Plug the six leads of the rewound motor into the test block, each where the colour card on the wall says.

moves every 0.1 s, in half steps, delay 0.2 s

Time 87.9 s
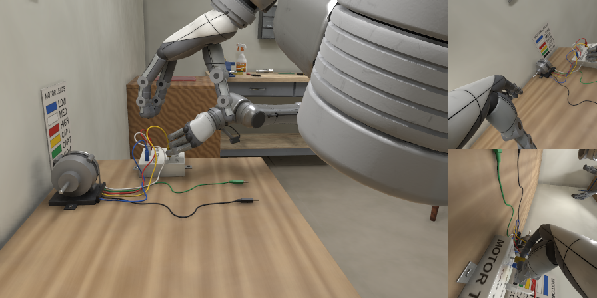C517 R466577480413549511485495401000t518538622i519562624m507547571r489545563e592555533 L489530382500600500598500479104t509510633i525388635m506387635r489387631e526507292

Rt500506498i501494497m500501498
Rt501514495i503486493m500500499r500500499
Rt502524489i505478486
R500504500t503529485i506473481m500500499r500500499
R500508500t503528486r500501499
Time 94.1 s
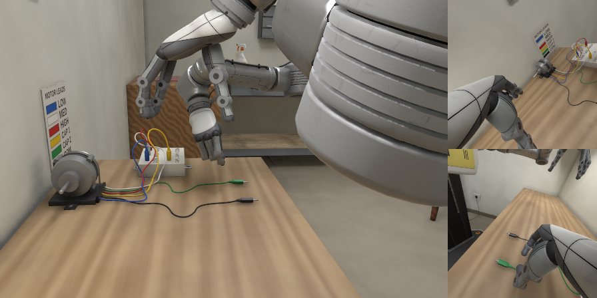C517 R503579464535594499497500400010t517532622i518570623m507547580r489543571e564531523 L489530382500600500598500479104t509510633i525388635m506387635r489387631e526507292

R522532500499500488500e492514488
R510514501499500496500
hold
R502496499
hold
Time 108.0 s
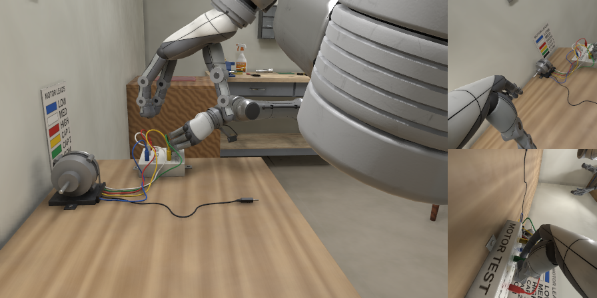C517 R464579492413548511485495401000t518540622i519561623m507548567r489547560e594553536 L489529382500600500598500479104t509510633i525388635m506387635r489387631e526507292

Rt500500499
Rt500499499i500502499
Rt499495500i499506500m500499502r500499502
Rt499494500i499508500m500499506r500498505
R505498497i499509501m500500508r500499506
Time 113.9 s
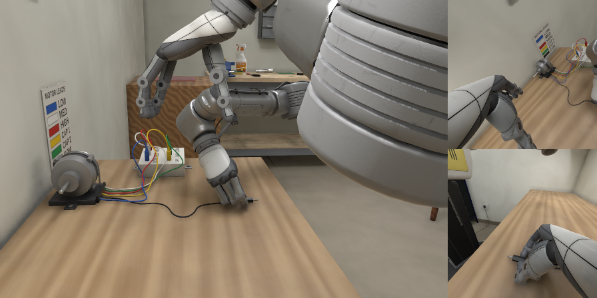C517 R516593435550586502504500400001t518539622i519564624m506547580r489544571e558545509 L489530381500600500598500479104t509510633i525388635m506387635r489387631e526507292

Rt500506497i501493496m501500496r500500497
Rt500506498r500500497
Rt500506499i501494498m500500497r500500497
Rt500506499m500500497r500500497
Rt500506499m500500497r500500497
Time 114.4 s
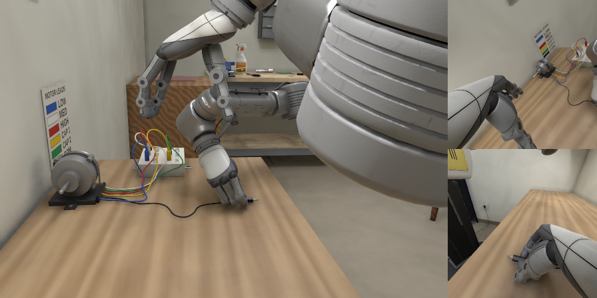C517 R516593435550586502504500400000t518539621i519562622m507547576r489544568e558545509 L489530382500600500598500479104t509510633i525388635m506387635r489387631e526507292

Rt500506499m500500497r500501497
R504488502t500506499m500500497r500501497
R501462504499500503500
R489440519499500510500t500505498i501495498m500500497r500501497e500462522
R471432543500502522500t500503499i501497499m500501498r500501498
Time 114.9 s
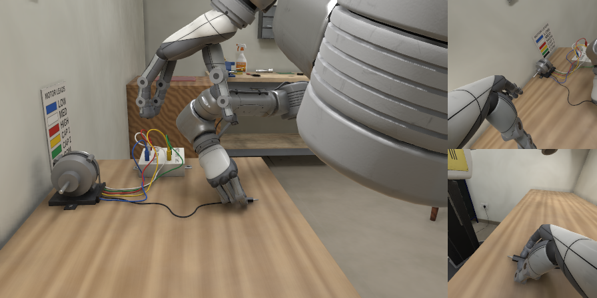C517 R516592436550586502504500400000t518540622i519563623m507547572r489545563e558545509 L489530381500600500598500479104t509510633i525388635m506387635r489387631e526507292

R459436564500506532500t500502499m500501499r500501500
R453444573501506538500t500502499i500497499m500501501r500500502
R450450577501506538500t500502499m500500502
R449454575500506539500t500503499
R449458575501506540500t500503500r500500501
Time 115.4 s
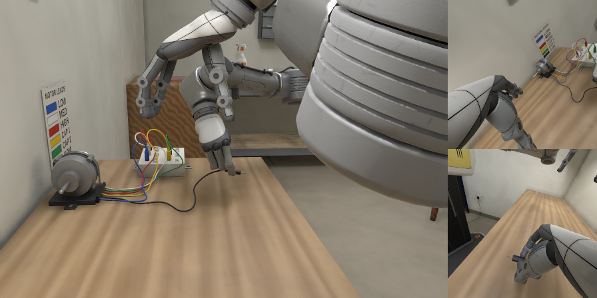C517 R507578447531595501501501400000t518539622i519563623m507548570r489546562e561535519 L489530382500600500598500479104t509510633i525388635m506387635r489387631e526507291

R449464575501506540500m500500501
R449470575501506540500
R450476577502506539500
R450484577502506539500t500504498i501496498e529496526
R449490575501506540500t500505498i501495498m500500499r500500499
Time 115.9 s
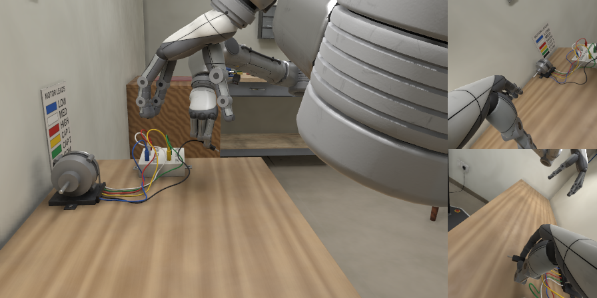C517 R491568467496600501495500400000t518539622i519563624m507548571r489546563e570530529 L489530382500600500598500479104t509510633i525388635m506387635r489387631e526507291

R451496574501506540500t500505498m500501498r500500498
R451502574501506540500t500506498i501494497m500501497r500501498
R448506573500508539500t500507498i501493497r500501498
R448508573501508540500t500506498
R454510567502506539500t500507498m500500499
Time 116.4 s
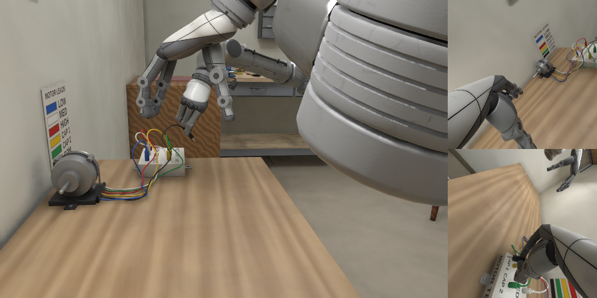C517 R476565487461592503490499401000t518540622i519563623m507548570r489546562e578531535 L489530382500600500598500479104t509510633i525388635m506387635r489387631e526507291

R463512556503506541500t500507498
R475514538503504541500t500507498
R490516517503504541500t500507498
R499520503505504540500t500507498
R502520496507502539500t500507498
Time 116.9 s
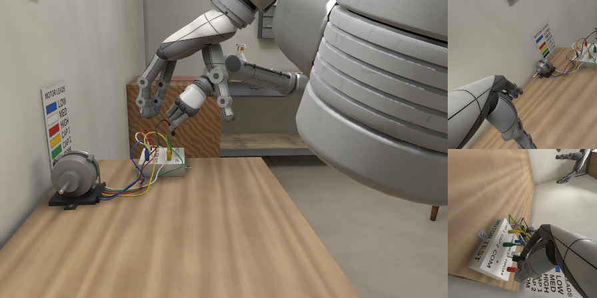C517 R464567503435576506485496401000t518540622i519563623m507549568r489547561e585540537 L489530382500600500598500479104t509510633i525388635m506387635r489387631e526507291

R504522495504502531500t500506498e529540497
R502526496502502521500t499505498i501494497
R503522498502500511500t499504498
Rt499502499i500497499m500500501
R503502498t499502499m500499502r500499502
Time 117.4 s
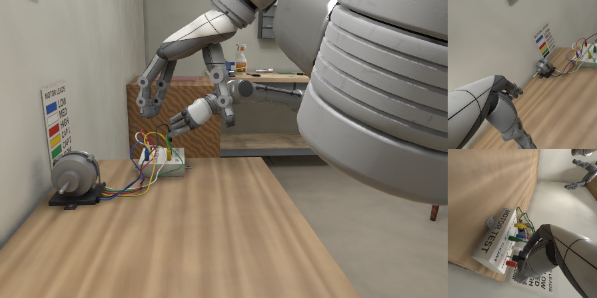C517 R463572504414551511485495401000t518540622i519563623m507549568r489547561e595551537 L489530382500600500598500479104t509510633i525388635m506387635r489387631e526507292

Rt499503499m500499503
Rt500503499r500499502
hold
hold
R501496497t499503499m500500501r500500501
Rt499503499
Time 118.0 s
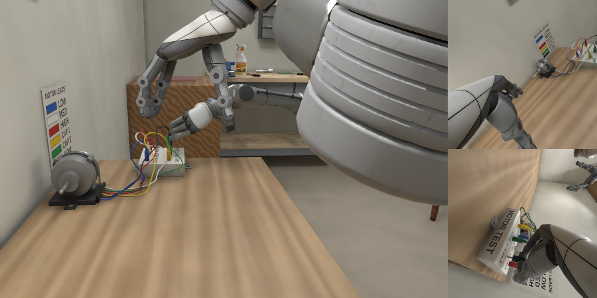C517 R463574504414549511485496401000t518539622i519563624m507547571r489545563e595552537 L489530382500600500598500479104t509510633i525388635m506387635r489387631e526507292

R502498496t499503499
Rt499503499
Rt499503499
Rt499503499
R502502499t499503499
R503506501t499503499i501497498
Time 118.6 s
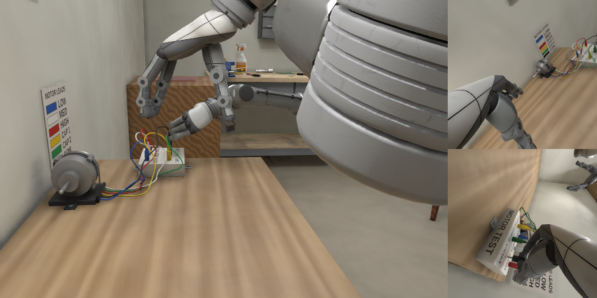C517 R463574504414549511485496401000t518539622i519563624m507547572r489545564e595552537 L489530382500600500598500479104t509510633i525388635m506387635r489387631e526507292

R503508501t499503499
R502508499t499503499
R502504499t499503499
Rt499503499i500497499
Rt499504499i500496499
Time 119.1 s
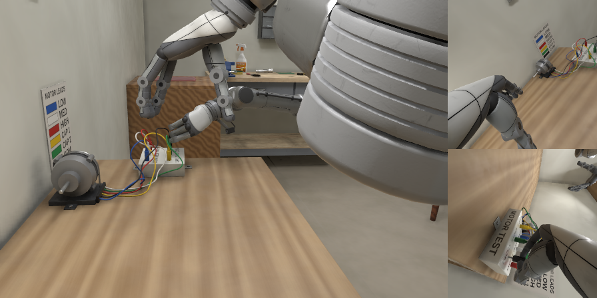C517 R463576504413549511485496401000t518539622i519563623m507547572r489545564e595553536 L489530382500600500598500479104t509510633i525388635m506387635r489387631e526507292

Rt499505499i500495499m500500499r500500499
Rt499508498i501492497
Rt500516494i503484492
Rt502525488i505476484
R502504499t502529485i506473481m500501499r500501499
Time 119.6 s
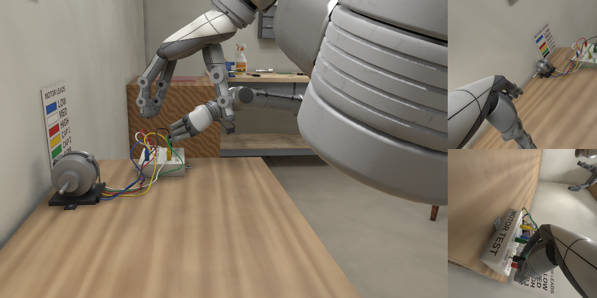C517 R463576504414549511485496401000t518540622i519563624m507547571r489545563e595553536 L489530382500600500598500479104t509510633i525388635m506387635r489387631e526507292

R500510500t502529485i506472481m500501498r500501498
R502514499t503529485
R501516497t503529485i506473482m500500498
R502516499t503529485r500500499
R502520499t503529485
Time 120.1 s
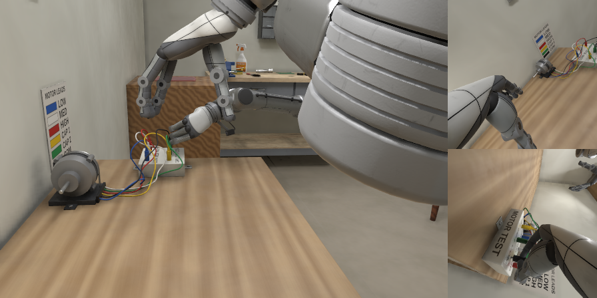C517 R463577504413549511485495401000t518541621i519561623m507548569r489546561e595554536 L489530382500600500598500479104t509510633i525388635m506387635r489387631e526507292

R500524500t503529485
R500526500t503529485
R501522497t503529485
Rt504529485
Rt504529485
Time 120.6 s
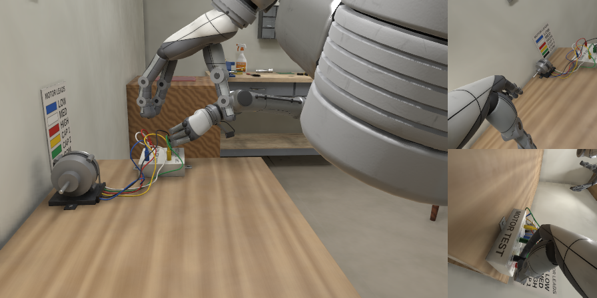C517 R463579504413548511485495401000t518540621i519561622m507548568r489546560e595555535 L489529382500600500598500479104t509510633i525388635m506387635r489387631e525507292

Rt504529485
R502518499t504529485
R502512499t504529485
R502506499t504529485
R502498499t504529485
R502494499t504529485
R502492499t504529485
Rt504529485
